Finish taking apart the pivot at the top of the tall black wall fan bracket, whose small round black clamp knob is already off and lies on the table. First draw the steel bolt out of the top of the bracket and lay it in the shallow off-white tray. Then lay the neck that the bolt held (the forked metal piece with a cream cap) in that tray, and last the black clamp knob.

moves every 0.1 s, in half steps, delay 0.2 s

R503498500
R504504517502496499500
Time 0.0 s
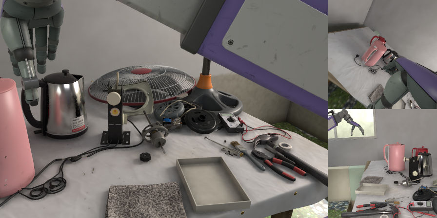C523 R454537354500600500454500589093t515490622i521603619m504605623r487605619l472601598e493497330

R504512541506490498500
R506520571509484496500
R508526592511480495500
R512530607514478495500
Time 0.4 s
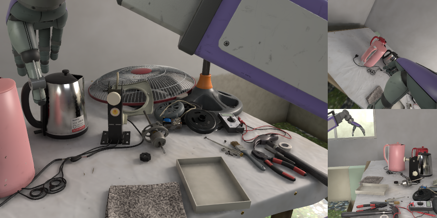C523 R454539360501600503450498587093t515490622i521603619m504605623r487605619l472601598e494498333

R511534612515476494500
R511532612517474493500
R512534614517474493500
R512532611515474494500
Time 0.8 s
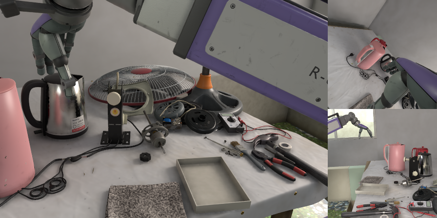C523 R456546385505599514434493575093t515490622i521603619m504605623r487605619l472602598e498506353

R511534612515476494500
R511532612517476496500
R511534612517474496500
R513532613515474494500
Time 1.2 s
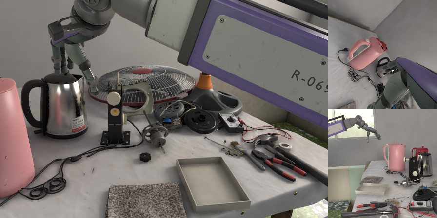C523 R458553408507597525422490561093t515490622i521603619m504605623r487605619l472602598e501513370

R512532611517476493500
R512534611517476493500
R511534612515474494500
R512532611515474494500
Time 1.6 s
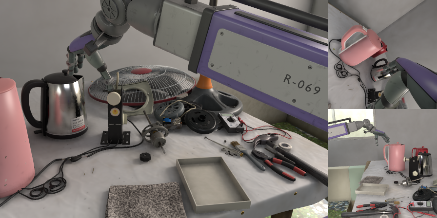C523 R460561431506593536411488545093t515490622i521603619m504605623r487605619l472602598e504520389

R512534611515476494500
R512532611515476494500
R512534611515476494500
R513532608515476494500
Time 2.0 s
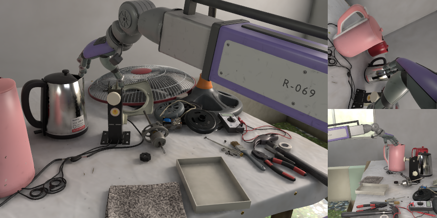C523 R462568454503589546404489527093t515490622i521603619m504605623r487605619l472602598e506527409

R513532606515476494500
R512524590514478495500
R510518566510484498500
R508508539506492498500
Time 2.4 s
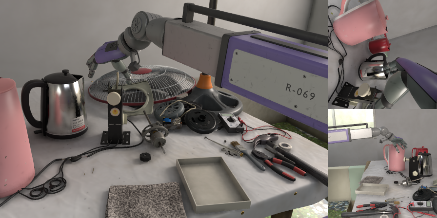C523 R464574476498584555401491510093t515490622i521603619m504605623r487605619l472602598e509534429

R504504517
hold
hold
hold
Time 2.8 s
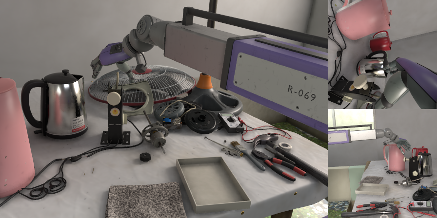C523 R465576481497582557400492506093t515490622i521603619m504605623r487605619l472602598e510535434

hold
R502496499
R503494498
hold
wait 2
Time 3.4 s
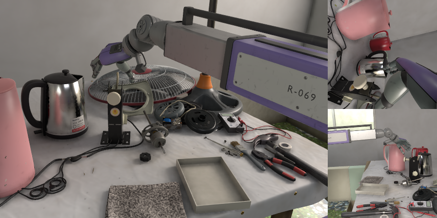C523 R465575481497582557400492506093t515490622i521603619m504605623r487605619l472602598e510535434

R501518512
R500538527500498500500
R497556541
R495558545
R496556539
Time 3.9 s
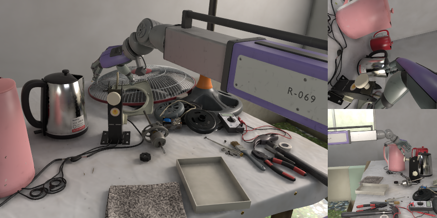C523 R464581485497582557400492505093t515490622i521603619m504605623r487605619l472602598e509541439

R499546533
R501534526
R502526520
R502514510
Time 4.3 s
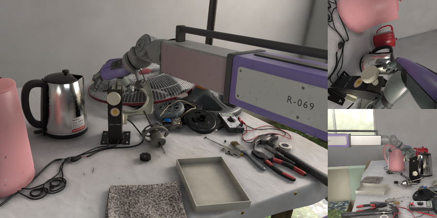C523 R463592493497582557400492505093t515490622i521603619m504605623r487605619l472602598e508550446

hold
hold
hold
hold
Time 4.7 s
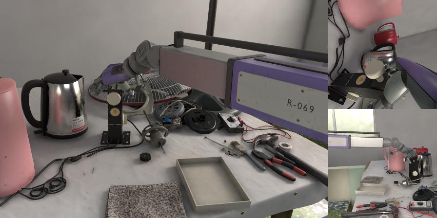C523 R463595495497582557400492505093t515490622i521603619m504605623r487605619l472602598e507551447

Rt502514500m500486500
Rt503524501m500476501
Rt504529502m499480502
R502498499t503525500m498488503
Rt502518499m497490503
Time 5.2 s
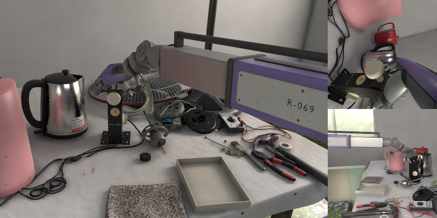C523 R463595495497582557400492505076t517506623i521603619m504591624r487605619l472602598e507551447

Rm497489503
Rt501512499m498487502
Rm500486501
hold
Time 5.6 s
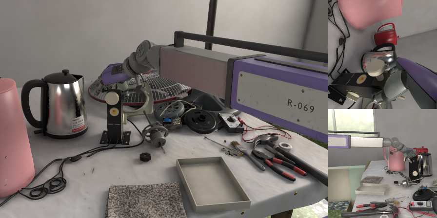C523 R463595495496582557400492505064t519517624i521603619m500589628r487605619l472602598e507551447

hold
Rt500499498m502496498
Rm503493498
Rt500500499
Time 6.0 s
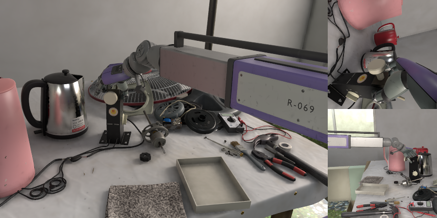C523 R463595495496582557400492505062t519518624i521603619m500585629r487605619l472602598e507551447

Rt500501499m502494499
Rt500502499
Rt501503499m501495499
Rt501504499
Rt501505499m501496499
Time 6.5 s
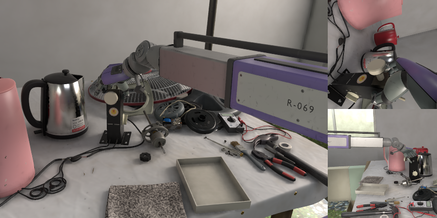C523 R463595495497582557400492505063t519516622i521603619m503584627r487606619l472602598e507552447

Rt501505499m501496499
Rm501495498
R502496499t501505499
hold
Rt501505499
Rt501506499m501496499
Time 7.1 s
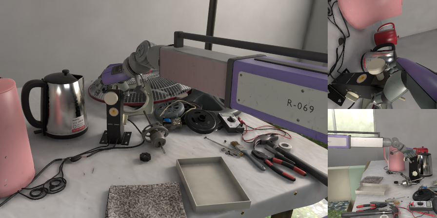C523 R463595495497582557400492505062t520516622i521603619m504584625r487606619l472602598e507551448

Rt499506500m500485498
Rt499507500m500484498
hold
Rt500509499m500489498
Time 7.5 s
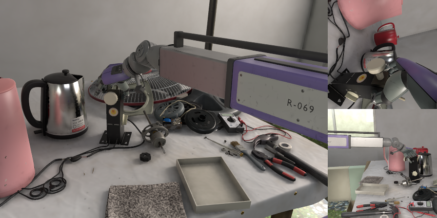C523 R463595495497582557400492505061t520516622i521603619m504582625r487606619l472602598e507551447

Rt500510499m500492498
hold
hold
hold
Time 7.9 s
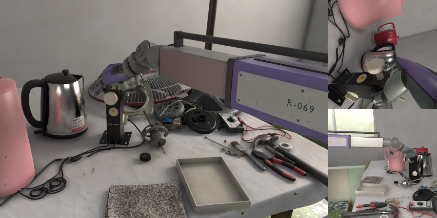C523 R463595495497582557400493505059t520517622i521603619m503578625r487606619l472602598e507551447

Rt499508499m500491498
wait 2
Rt497493501i500487503m500508500r499506498
Rt493482501i500482504m500513500
Rt492481500i500484503m501516499
Rt496485499m501506499r500501499
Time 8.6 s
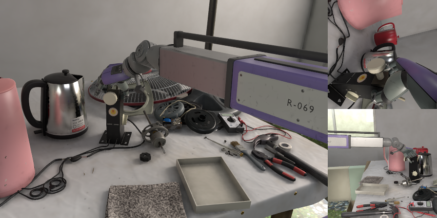C523 R463595495497582557400493505059t519515623i521597621m503581625r487608618l472602598e507551447

Rt500495499m501497499
Rt502499499m500493499
Rm500495499
Rt501499500
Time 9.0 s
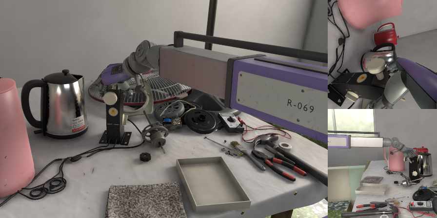C523 R463595495497582557400492505074t514498623i521585623m504589624r487611617l472602598e507551447

hold
hold
R504478485
R506456471500500503500
R514440464494502509500
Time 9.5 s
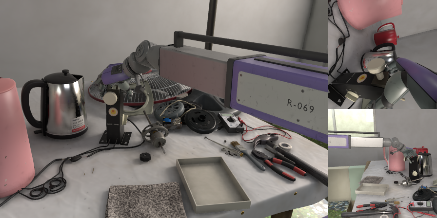C523 R463594494497582557400492505073t515498622i521585623m504585623r487611617l472602598e507550447

R524438468488506518500
R539448490477510533500
R551466506466514546500
R557480519459518553500
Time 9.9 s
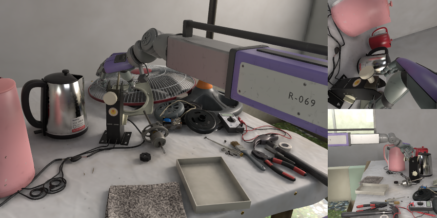C523 R466583488490585552402484508073t515498622i521585623m504585623r487611617l472602598e511544442

R557488521458520554500
R553494519458522552500
R546498517459524549500
R541502513456526548500
